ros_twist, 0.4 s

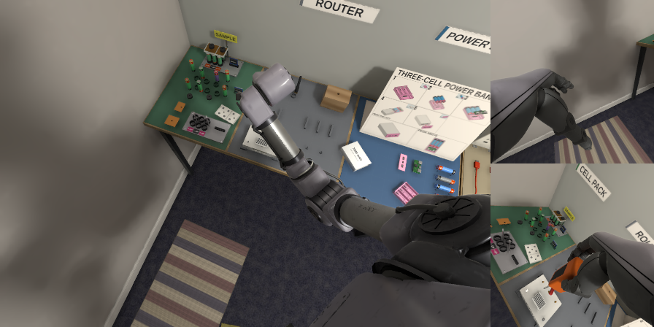R 520 -375 280, -1 0 -100, 81 -59 -1, 36, tips 15 22 124, 23 73 125, 5 73 125, -13 73 122, -33 68 110. L 195 293 217, 22 -20 -96, -89 -45 -11, 96, tips 15 12 123, 26 -105 124, 5 -106 125, -16 -106 122, -40 -102 103. Base. Camera 202 -37 909, 27 -24 -93, -66 -75 0

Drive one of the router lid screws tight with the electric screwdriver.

right_twist: {linear: {x: 0.020, y: 0.096, z: -0.086}, angular: {x: 0.00, y: 0.01, z: 0.14}}
right_gripper: {position: 0.021}
right_thumb: {thumb_x: 0.000, thumb_y: 0.000, thumb_z: 0.000}
right_index: {index_x: 0.000, index_y: 0.000, index_z: 0.000}
right_middle: {middle_x: 0.000, middle_y: 0.000, middle_z: 0.000}
right_ring: {ring_x: 0.000, ring_y: 0.000, ring_z: 0.000}
right_little: {little_x: 0.000, little_y: 0.000, little_z: 0.000}
left_twist: {linear: {x: 0.000, y: 0.000, z: 0.000}, angular: {x: 0.00, y: 0.00, z: 0.00}}
left_gripper: {position: 0.096}
left_thumb: {thumb_x: 0.000, thumb_y: 0.000, thumb_z: 0.000}
left_index: {index_x: 0.000, index_y: 0.000, index_z: 0.000}
left_middle: {middle_x: 0.000, middle_y: 0.000, middle_z: 0.000}
left_ring: {ring_x: 0.000, ring_y: 0.000, ring_z: 0.000}
left_little: {little_x: 0.000, little_y: 0.000, little_z: 0.000}
cmd_vel: {linear: {x: 0.000, y: 0.000}, angular: {z: 0.000}}
